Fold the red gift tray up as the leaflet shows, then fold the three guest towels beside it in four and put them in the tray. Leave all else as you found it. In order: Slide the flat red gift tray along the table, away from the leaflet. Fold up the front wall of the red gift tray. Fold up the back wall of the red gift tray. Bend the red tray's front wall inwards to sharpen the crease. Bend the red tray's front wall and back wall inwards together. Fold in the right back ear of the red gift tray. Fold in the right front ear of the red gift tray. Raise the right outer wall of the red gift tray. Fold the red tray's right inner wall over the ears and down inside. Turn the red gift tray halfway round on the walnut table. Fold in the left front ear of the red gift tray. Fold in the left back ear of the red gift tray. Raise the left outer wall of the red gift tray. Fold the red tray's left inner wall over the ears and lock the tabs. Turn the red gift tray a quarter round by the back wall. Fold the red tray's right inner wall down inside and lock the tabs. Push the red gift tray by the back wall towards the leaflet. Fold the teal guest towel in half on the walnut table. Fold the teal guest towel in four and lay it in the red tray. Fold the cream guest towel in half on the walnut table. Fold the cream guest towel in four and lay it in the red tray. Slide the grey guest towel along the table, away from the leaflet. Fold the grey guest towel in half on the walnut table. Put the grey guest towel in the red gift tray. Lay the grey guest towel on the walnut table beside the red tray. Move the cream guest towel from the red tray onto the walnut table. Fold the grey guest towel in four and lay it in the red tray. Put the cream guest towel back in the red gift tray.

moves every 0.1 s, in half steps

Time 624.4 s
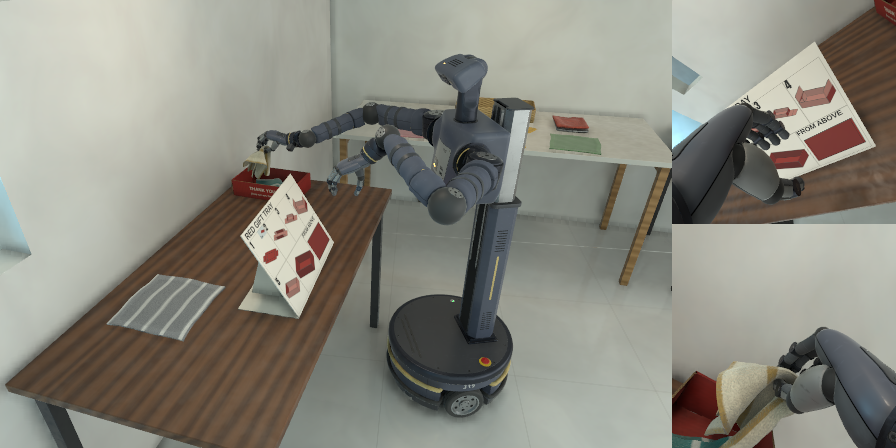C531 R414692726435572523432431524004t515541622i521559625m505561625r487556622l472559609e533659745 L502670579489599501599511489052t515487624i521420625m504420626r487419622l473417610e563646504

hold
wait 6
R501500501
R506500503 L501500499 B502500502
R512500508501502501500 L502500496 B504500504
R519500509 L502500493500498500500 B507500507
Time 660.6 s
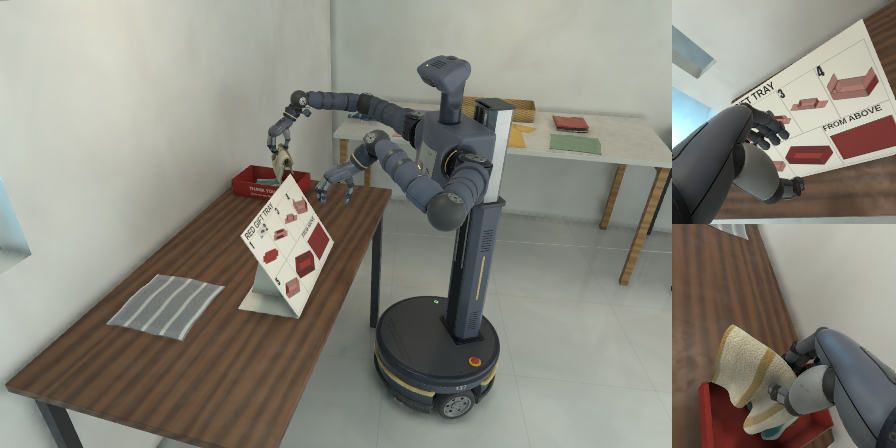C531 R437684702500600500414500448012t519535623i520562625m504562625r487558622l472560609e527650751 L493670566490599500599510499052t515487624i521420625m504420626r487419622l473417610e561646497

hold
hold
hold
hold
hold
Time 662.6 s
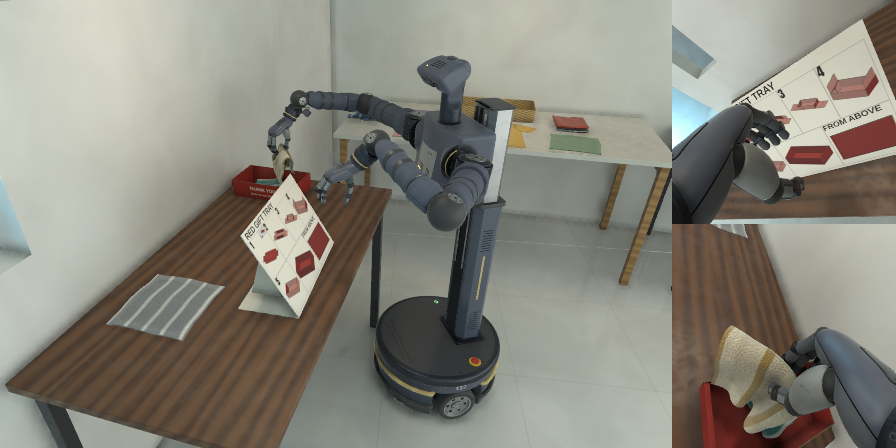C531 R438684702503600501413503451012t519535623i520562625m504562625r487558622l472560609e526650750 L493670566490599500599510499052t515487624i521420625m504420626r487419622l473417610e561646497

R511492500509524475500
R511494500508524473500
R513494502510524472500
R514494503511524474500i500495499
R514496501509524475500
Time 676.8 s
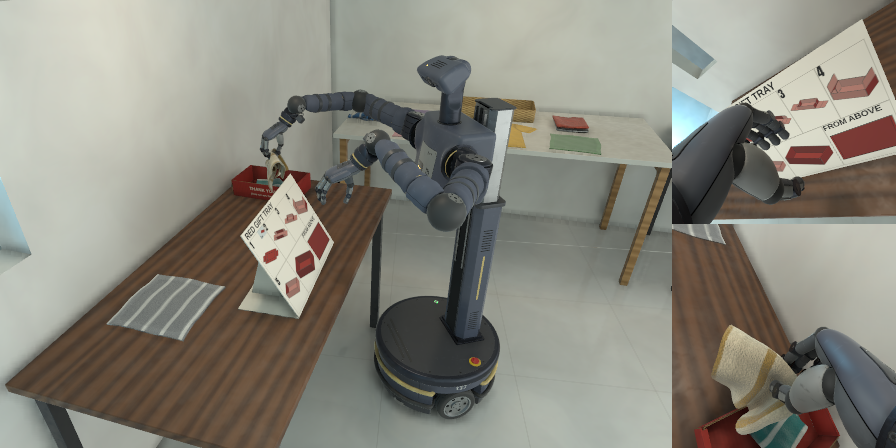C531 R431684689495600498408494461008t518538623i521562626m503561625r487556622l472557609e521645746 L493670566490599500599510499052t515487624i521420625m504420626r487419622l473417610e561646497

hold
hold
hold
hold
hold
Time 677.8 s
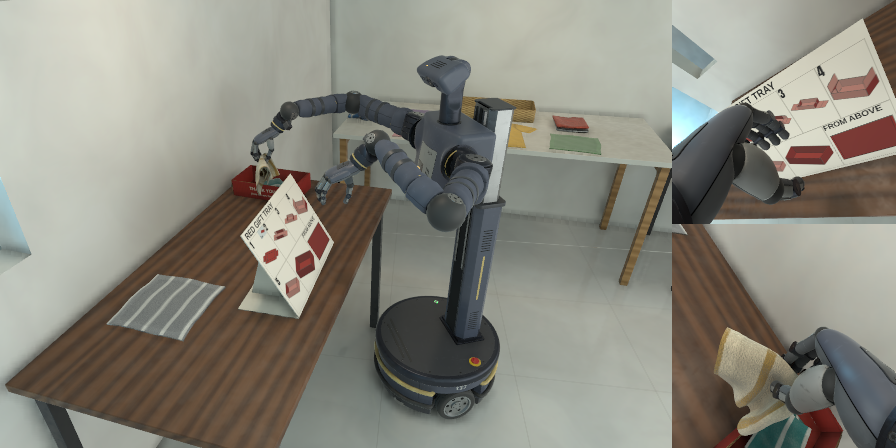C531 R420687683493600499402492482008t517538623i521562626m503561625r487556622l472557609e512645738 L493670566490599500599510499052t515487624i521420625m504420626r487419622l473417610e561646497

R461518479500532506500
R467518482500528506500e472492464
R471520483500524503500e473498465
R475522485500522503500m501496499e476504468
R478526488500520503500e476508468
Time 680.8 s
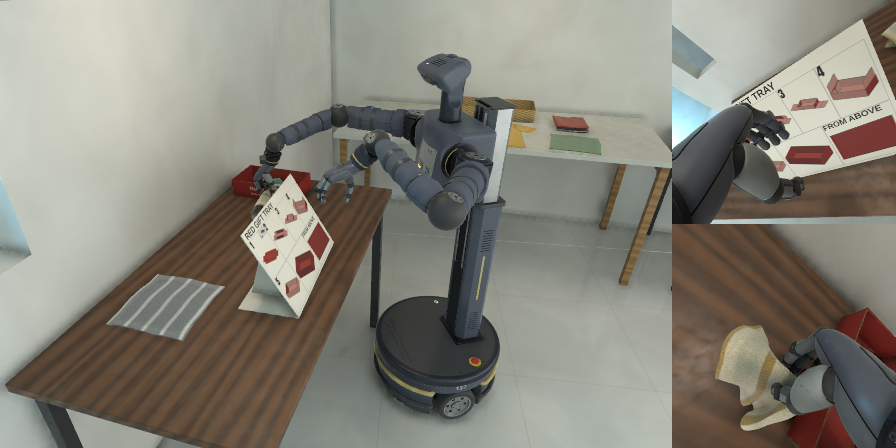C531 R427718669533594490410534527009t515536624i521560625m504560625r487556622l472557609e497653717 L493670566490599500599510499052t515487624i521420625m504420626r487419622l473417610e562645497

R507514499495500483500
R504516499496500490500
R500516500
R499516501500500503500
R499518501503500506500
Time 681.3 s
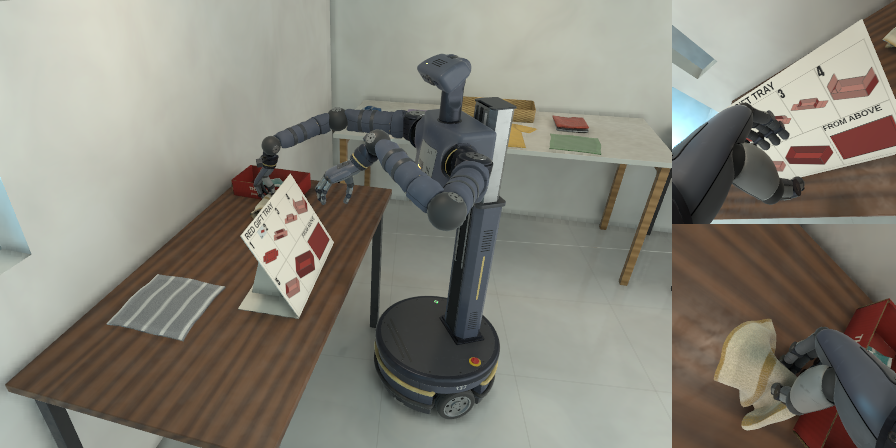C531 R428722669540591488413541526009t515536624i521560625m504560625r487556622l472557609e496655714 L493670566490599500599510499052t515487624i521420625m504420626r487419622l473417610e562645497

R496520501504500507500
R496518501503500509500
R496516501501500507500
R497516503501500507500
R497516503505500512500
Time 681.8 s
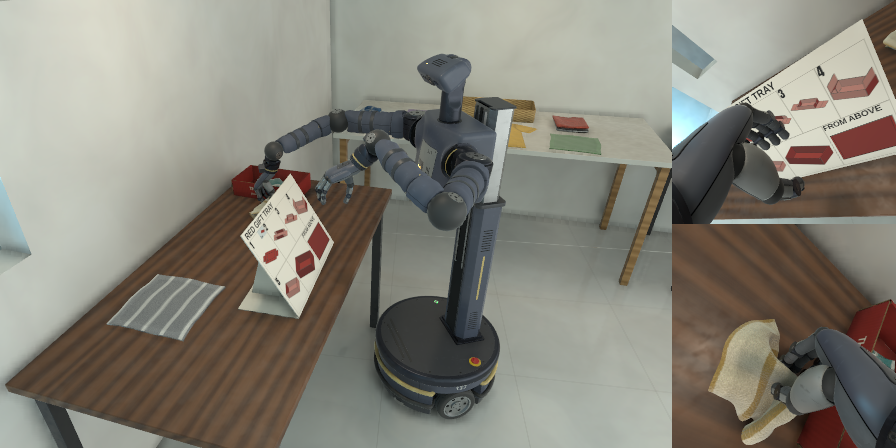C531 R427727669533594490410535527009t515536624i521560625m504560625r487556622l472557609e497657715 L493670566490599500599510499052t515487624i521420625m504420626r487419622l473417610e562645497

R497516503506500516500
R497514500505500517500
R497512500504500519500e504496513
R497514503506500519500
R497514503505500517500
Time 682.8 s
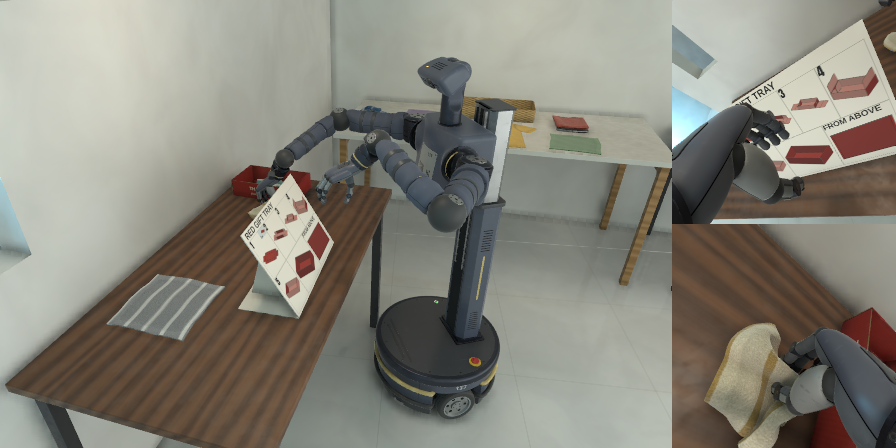C531 R425730669513599496405514528009t516537623i521561625m504560625r487556622l472557609e498657719 L493670566489599500599511499052t515487624i521420625m504420626r487419622l473417610e561647497

R490510507500502497500t500505499i499496499m500499500r500502500l500502501
R488512505t500496500i500502500m500504500r500508500l500509501
R488512505500500497500t499493501i500503500r501509500l500508500
R488510505t499486501i500510500m500511500r501513500l500512500
R488508505500500497500t499493501i500505500m500504500r500505500l500505500
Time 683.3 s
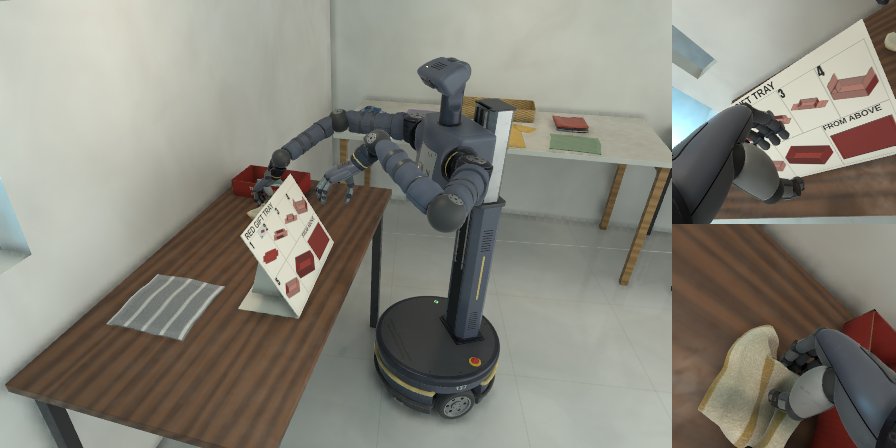C531 R422731670515599495405516529027t515526624i521567625m504568625r488568622l472569610e497658718 L493670566490599500599510499052t515487624i521420625m504420626r487419622l473417610e561647497

R488508505500500497500t500487500i500510500m500509500r500510500l500511500
R490508504500500497500t500493500i500502500m500502500r500503500l500504500
R490506504500500497500t500487499i500508500m500509500r500509500l500510499
R490506504500500497500t500493499i500503500m500503500r500503500l500503500
R491506505500500497500t500489499i500509500m500509500r500509500l501509500
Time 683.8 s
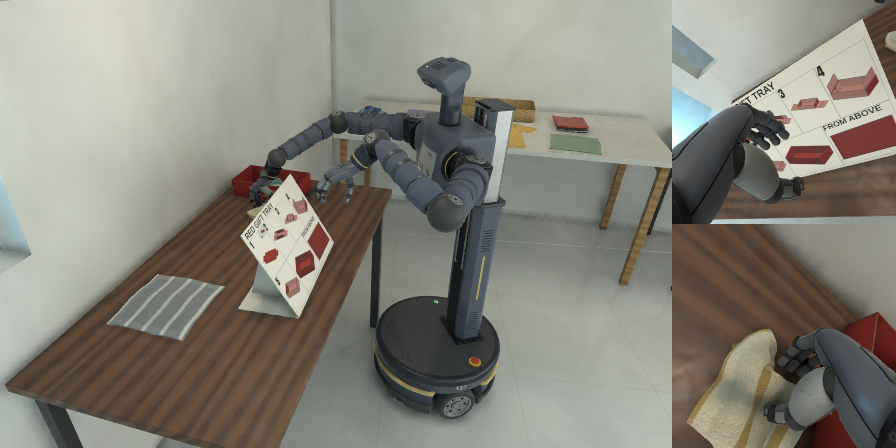C531 R419731671518598495406518529050t515511624i521576626m504576625r487576622l472579609e496658715 L493670566490599500599510499052t515487624i521420625m504420626r487419622l473417610e561647497

R491504505t500494500i500505500m500504500r500505500l501504500
R490504504499500499500t500491500i500509500m500509500r500509500l501508500
R489504502499500499500
R489502502500500497500t501493500i500507500m500508500r500508500l500505499
R490500504i500505500l500504499
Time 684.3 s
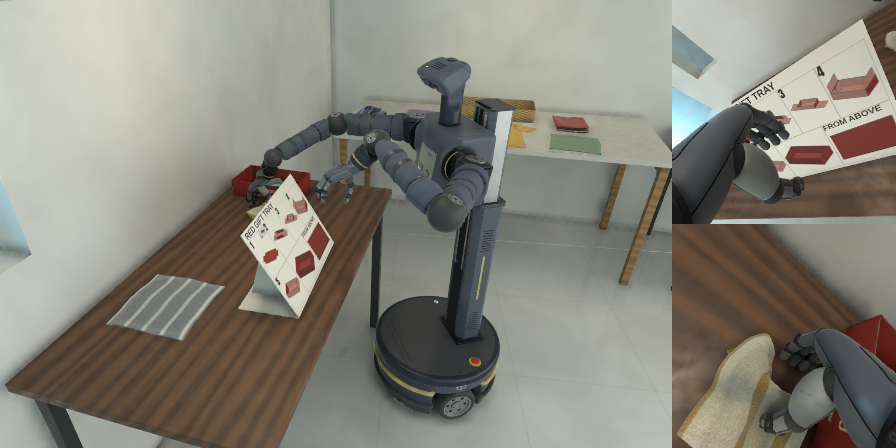C531 R417732672520598494406521529074t515499624i521587626m504587625r487588622l473588610e495659713 L493670566490599500599510499052t515487624i521420625m504420626r487419622l473417610e561647497

R493490504501500504500t501498500
R496480501503500509500i500502500m500502500r500502500l499505498
R499474501502500511500t500502500
R501472501502500511500t500503501
R501470501504500510500t500504501
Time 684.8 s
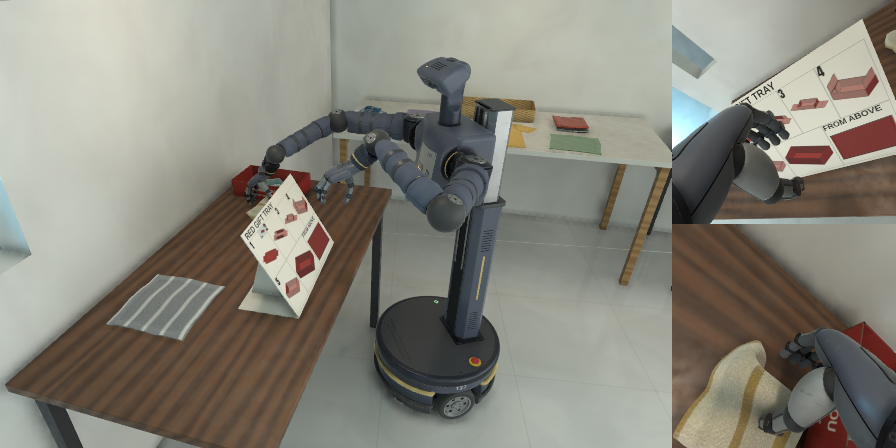C531 R416726673512599496405512529076t515499624i521590626m504590625r487591622l473589609e496657715 L493670566490599500599510499052t515487624i521420625m504420626r487419622l473417610e561647497

R503468503503500509500t500506501i500499500m500499500r500498500l499502500
R514468503503500509500t500508501i500498500m500498500r500494500l499498500e511476520
R525466501503500509500t500503500m500497500r500498500l499500500
R538462500503500509500t500503500m500499500r500496500l500497500
R550462500503500506500t500511500i500494500m500497500r500497500l500497500
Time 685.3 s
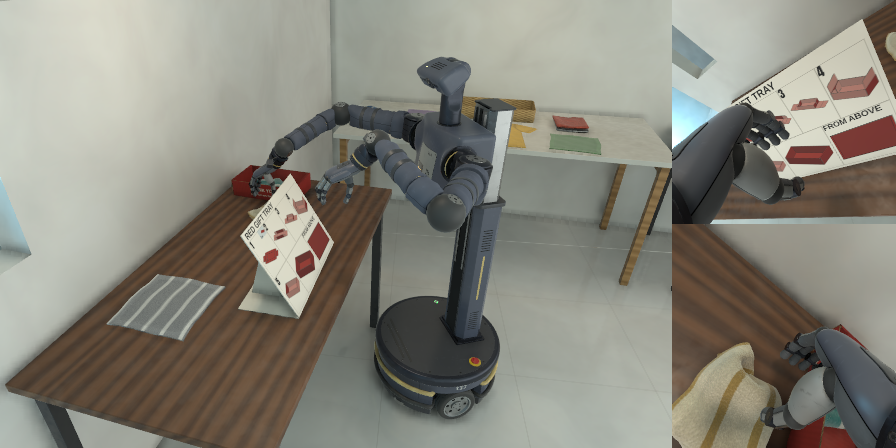C531 R422717673504600499404504529067t516506625i521588626m504588625r487586622l472587609e500652722 L493670566490599500599510499052t515487624i521420625m504420626r487419622l473417610e561647497

R557460502503500506500t499500500i500501500m500499500r500499500l501500500
R558460501501500507500t500509500i500495500m500495500l500502500
R538476500501500504500t500497500i500500499m500499500
R513492499i500499500
hold
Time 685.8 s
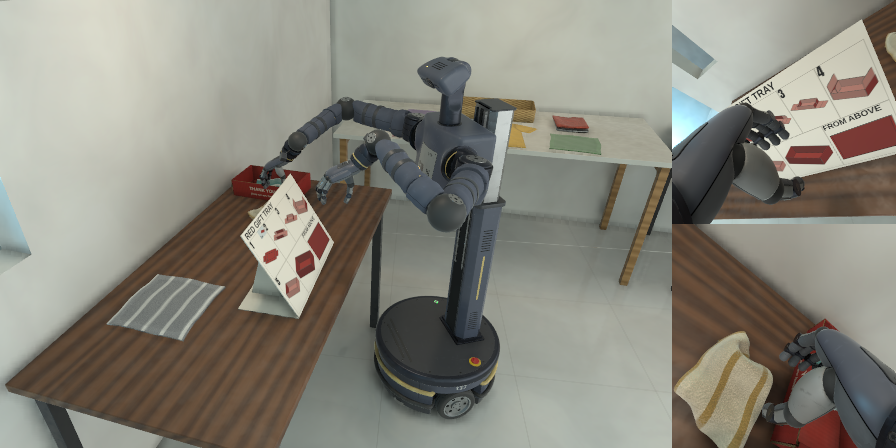C531 R431710674500600500404500529060t515510625i521585625m504585625r487586622l472588609e505649730 L493670566490599500599510499052t515487624i521420625m504420626r487419622l473417610e561647497

Rt500498499i500501500
R500500500
hold
R513508496501502501500i500499500m500499500r500499500l500499500
R532522487501508504500
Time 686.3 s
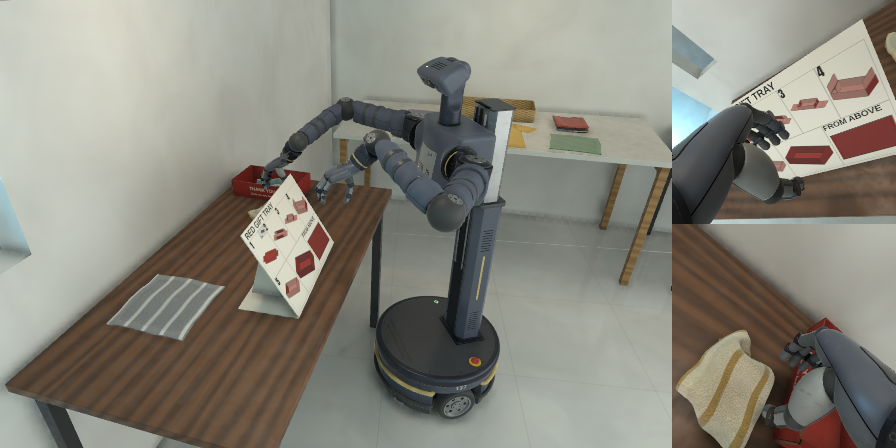C531 R433712673499600501405499530061t515508624i521585625m504585625r487586622l472588609e505649729 L493670566490599500599510499052t515487624i521420625m504420626r487419622l473417610e561647497

R545534480501512504500t500504500i500498500l500498500e497506497
R546534482501514504500t500501500i500499500m500499500r500499500
R542532483503514506500t500504500i500498500r500498500l500498500
R537532484503514506500t499500500i500499500m500498500l500499500
R529532487503514506500t500503500i500499500m500499500r500498500l500499500
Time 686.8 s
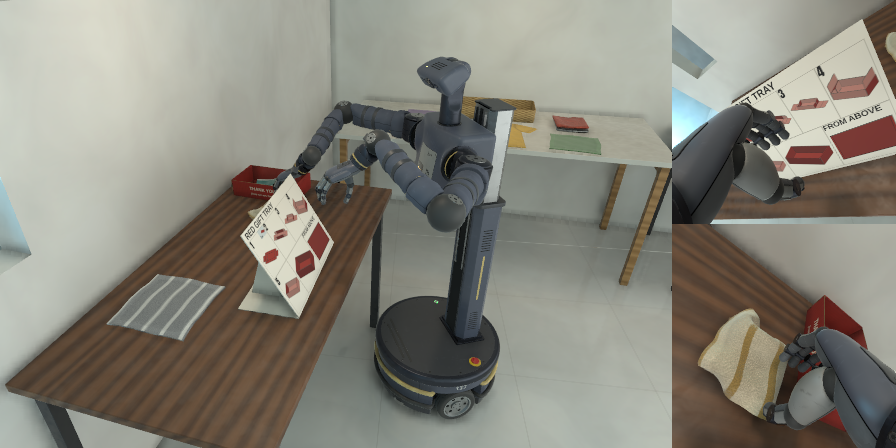C531 R444720668494600503410493542057t515511624i521583625m504583626r487583622l472585609e503652728 L493670566490599500599510499052t515487624i521420625m504420626r487419622l473417610e561647497

R522528491503514503500t500500501i500499500m500498500
R514526495503510503500t500503500i500498500m500499500l500499500
R507524496t499500500i500499500m500499500
R503526497500502500500t500503500i500498500m500499500r500499500l500499500
R500524500t500499500i500499500
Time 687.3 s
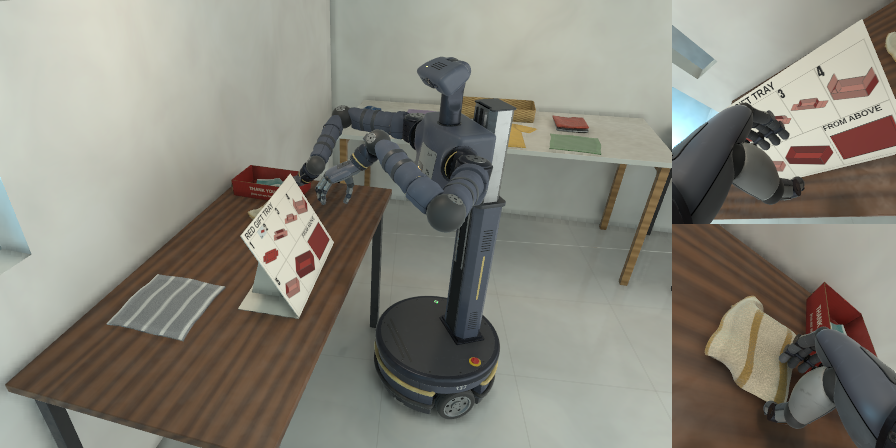C531 R446728667492600505413491548053t515514624i521581625m504582626r488582622l472584609e501656724 L493670566490599500599510499052t515487624i521420625m504420626r487419622l473417610e561647497

R500522500e496506493
R501520499t500499500e496504493
R501518499m500499500r500499500e496504493
R501518499
R500514500
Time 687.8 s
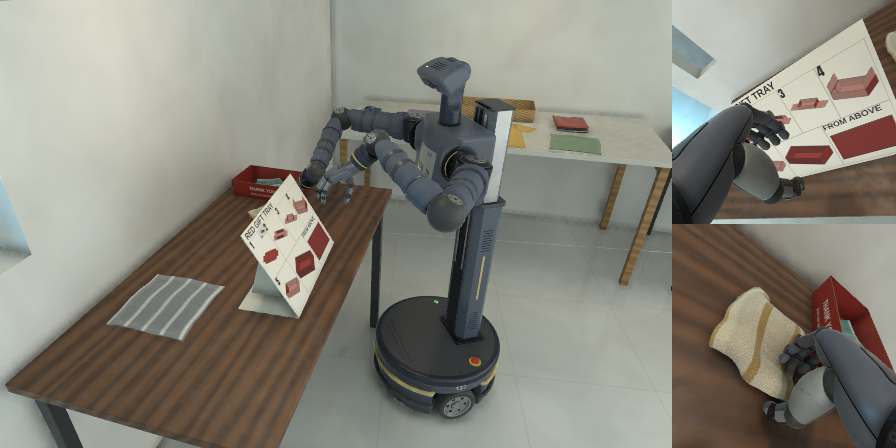C531 R447733667492600504413491548053t515513624i521581625m504581626r488581622l472583609e500658723 L493670566490599500599510499052t515487624i521420625m504420626r487419622l473417610e561647497

R500512500
R500510500
R501510501
R501510501
R501510501i500499500
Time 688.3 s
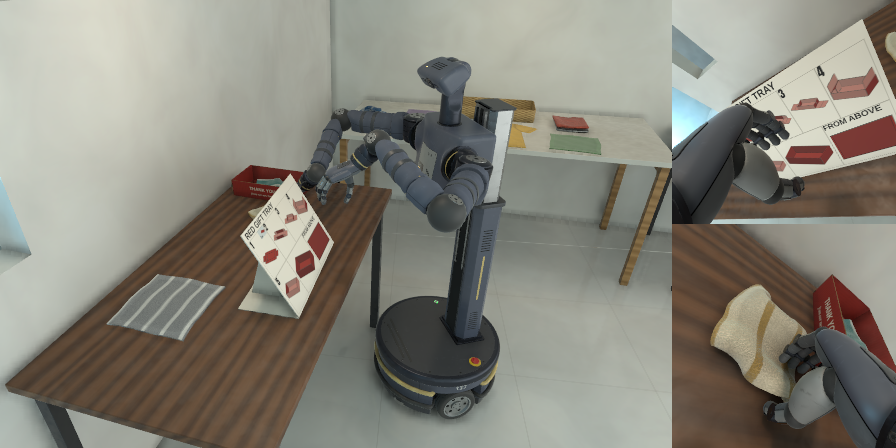C531 R446734667492600505413490548053t515513624i521581625m504581625r488581622l472583609e500659723 L493670566490599500599510499052t515487624i521420625m504420626r487419622l473417610e561647497

hold
Rm500499500
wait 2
Rt500503500i500498500r500494500l500494500
Rt501512499i500494500m500497500
Rt500505500i500497500m500498500l500495500
Rt501513498i500491499m500495499r500497500l500497500
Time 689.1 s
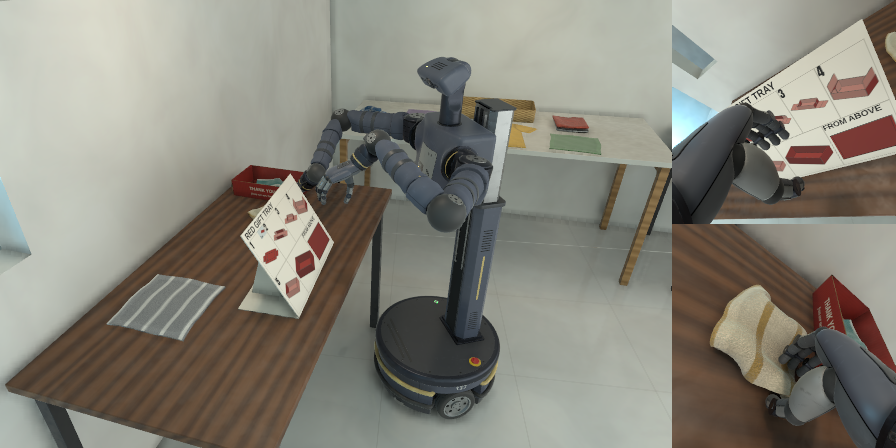C531 R446734667491599505413490548044t515520624i521579625m504579625r488575622l472577609e500659723 L493670566490599500599510499052t515487624i521420625m504420626r487419622l473417610e561647497

R503508500t500501500i500498500m500499500
Rt500511498i500493499m500496499
Rt501518495i500489498m500494499r500498500l500498500
Rt502521494i500487498m500493499r500498500l500498500
Rt502518494i499487498m500493499r500496500l500496500
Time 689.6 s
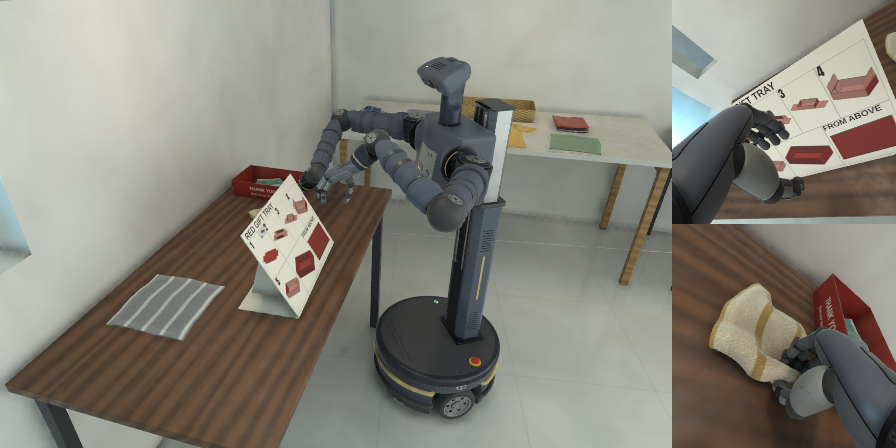C531 R446735667492600505413491548014t517541619i521568624m504571623r488572622l472574609e500659723 L493670566490599500599510499052t515487624i521420625m504420626r487419622l473417610e561647497

Rt501508498m500495500r500495500l500495500
Rt500505499m500495500r500495500l500495500
Rt500501501i500494499r500496500l500496500
Rt500506499i500492499m500495500r500497500l500497500
Rt500505499r500497500l500497500
Rt500503500i500493499r500497500l500497500
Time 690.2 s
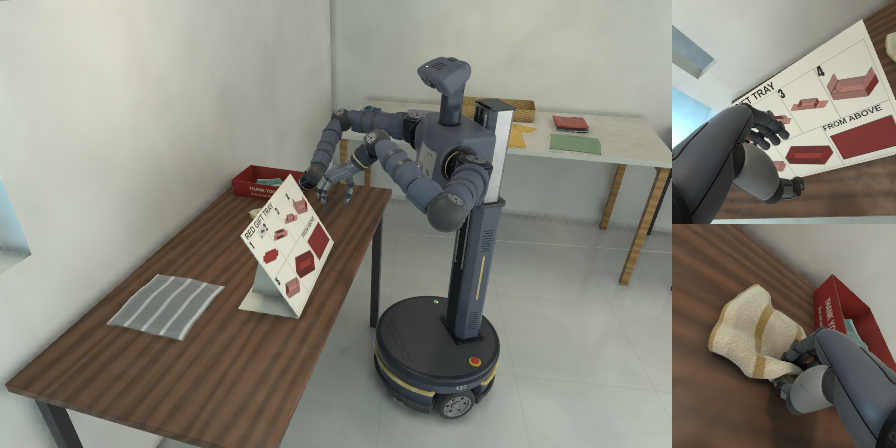C531 R446734667492600505413491548007t517544620i520565625m504567625r488565622l472567609e500659723 L493670566490599500599510499052t515487624i521420625m504420626r487419622l473417610e561647497

Rt500499501i500495499r500497500l500497500
Rt499497502i500496500m500497500
Rt499495502i500497500m500498500r500498500l500498500
Rt499495502i500498500
Rt500501500i500496499m500497500r500498500l500498500
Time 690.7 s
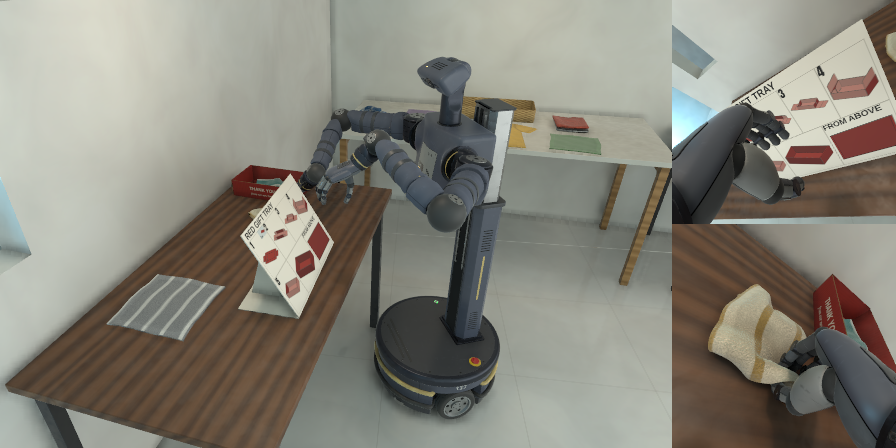C531 R446734667492600505413491548013t516537623i520564625m504566625r488561622l472564609e500659723 L493670566490599500599510499052t515487624i521420625m504420626r487419622l473417610e561647497

Rt500504499
Rt501510497i500493498m500496499
Rt501511497i500492498m500495499
R503506500t501510497r500499500l500499500
Ri500492498
R503506500t500509497i500491498m500495499r500498500l500498500
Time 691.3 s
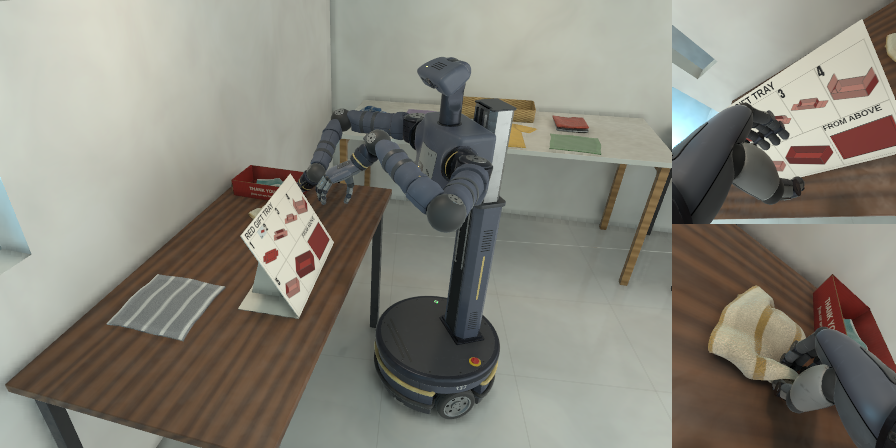C531 R446734667492600505413490548007t516542622i521563625m504564625r488559622l472561609e500659723 L493670566490599500599510499052t515487624i521420625m504420626r487419622l473417610e561647497

Rm500495498
R503504500
R503502500t500510496i500490497m500494498r500499500l501499500
R501498501
R501494501
R501490501
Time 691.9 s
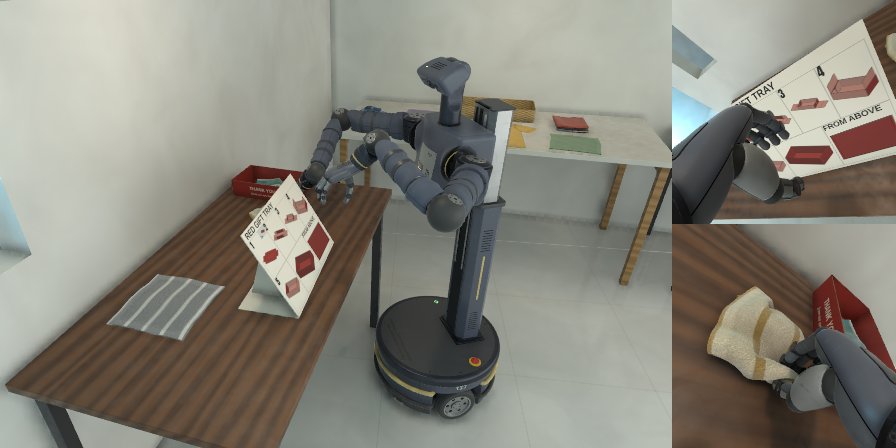C531 R447733667492600505413491548005t516542622i521562625m504562625r488558622l473560609e500658723 L493670566490599500599510499052t515487624i521420625m504420626r487419622l473417610e561647497

R500484500
R500478500
R500474500r500499500l500499500
R500478500
R501488499
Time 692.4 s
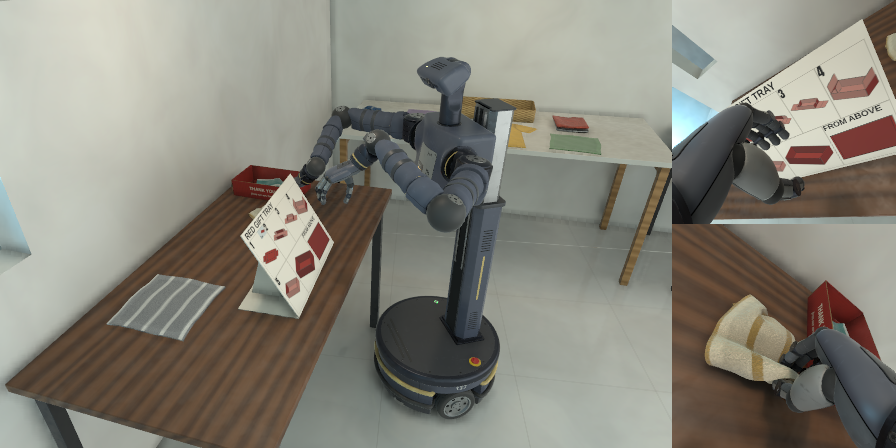C531 R447728667492600504413491548005t516542622i521562625m504562625r488557622l473559609e501656724 L493670566490599500599510499052t515487624i521420625m504420626r487419622l473417610e561647497

hold
hold
hold
R494486503500498500500t500508497i500492498
R487470504500496500500t500507497
R483460505500496500500t500507498m501497499e505478509
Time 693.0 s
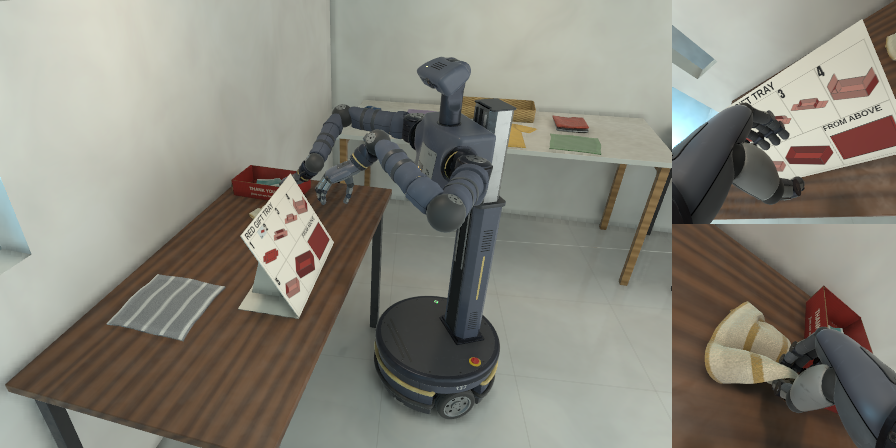C531 R445724667492600504412491547005t517541622i521562625m504561625r488557622l473559609e502655725 L493670566490599500599510499052t515487624i521420625m504420626r487419622l473417610e561647497

R483460505500496500500t500507498e504476504
R483460505500496500500t500507498i499493498
R483460505500494500500
R481456506
R483458508500494500500t499506498
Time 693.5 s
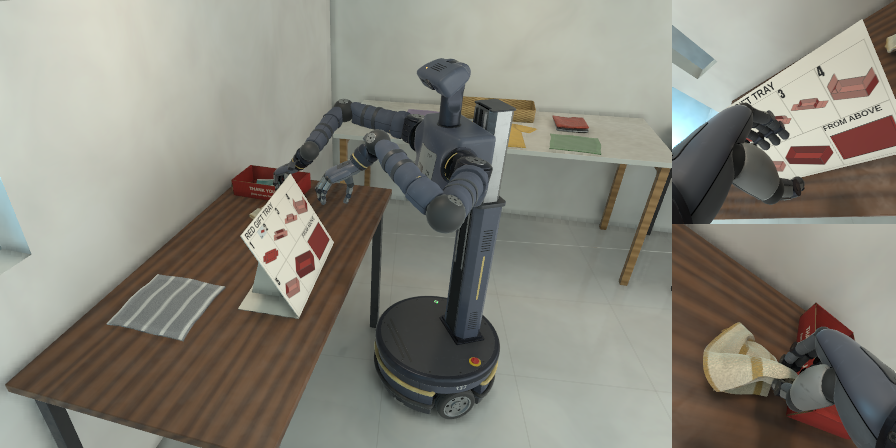C531 R440713669492600504410491543005t517542623i520562626m504561625r488557622l473559609e503650727 L493670566490599500599510499052t515487624i521420625m504420626r487419622l473417610e561647498

R481456506501490501500i500493498
R480452505500486503500
R480450505499482501500e511476512
R479448506500482500500
R479450506501482501500
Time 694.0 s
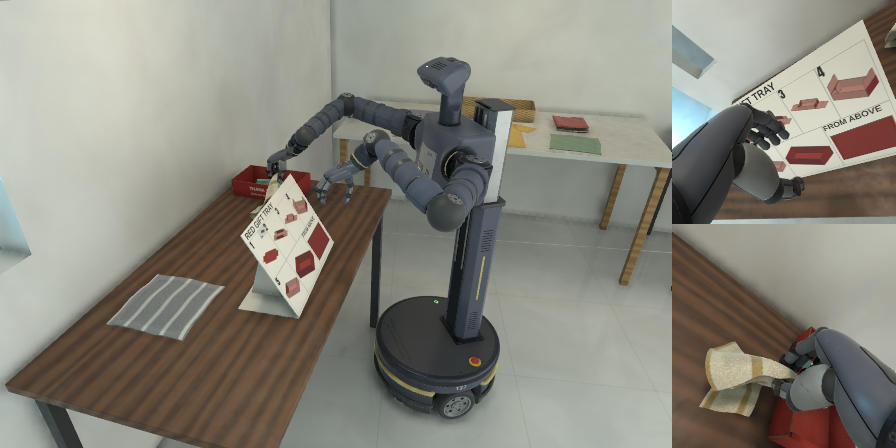C531 R435700670491600503405491530005t517541623i521562626m504561625r488557622l473559609e506644730 L493670566490599500599510499052t515487624i521420625m504420626r487419622l473417610e561647497

R477450505500482503500
R477450505500482503500t499506498r500499500
R479448503501482501500
R481452504500482500500
R483454502499480501500
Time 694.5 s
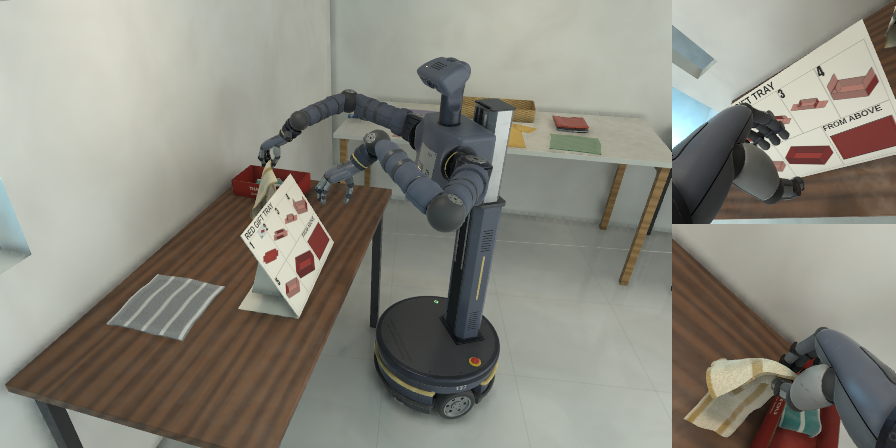C531 R429686671490599502401489513005t517541623i521562626m504561625r488556622l473559609e508641732 L493670566490599500599510499052t515487624i521420625m504420626r487419622l473417610e561647497

R484458504500478503500
R484458504500478503500
R483458502500478503500e508486506
R484458501500478503500
R487460501500478503500
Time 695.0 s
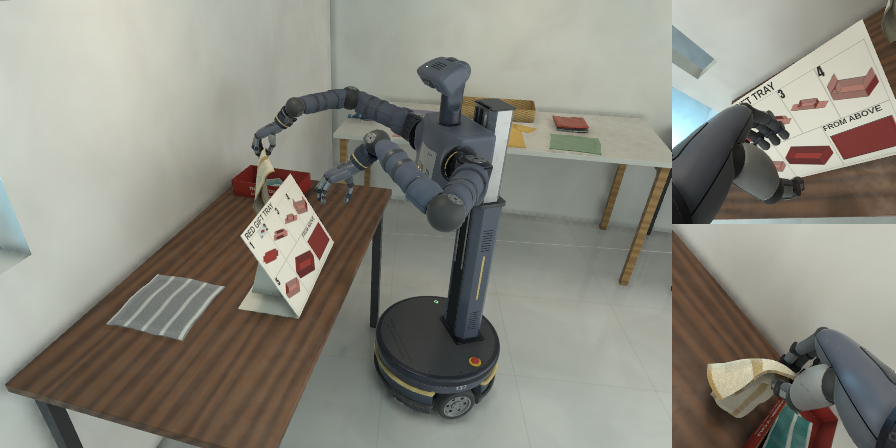C531 R424675672487599499401487492005t518541623i521562626m504561625r488556622l473559609e510639733 L493670566490599500599510499052t515487624i521420625m504420626r487419622l473417610e561647497

R489466502500478503500
R493478501500486503500
hold
hold
hold
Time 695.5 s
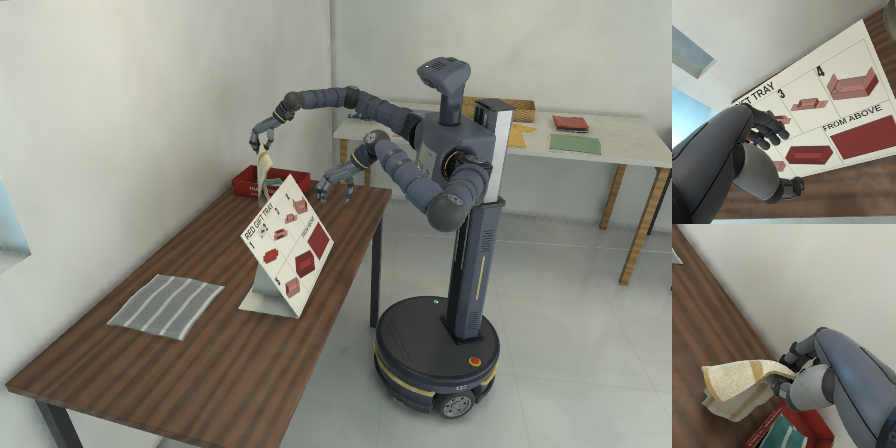C531 R423672672486599498402486484005t518541623i521562626m504561625r488556622l473559609e510638734 L493670566490599500599510499052t515487624i521420625m504420626r487419622l473417610e561647497

hold
hold
hold
R500502500
hold
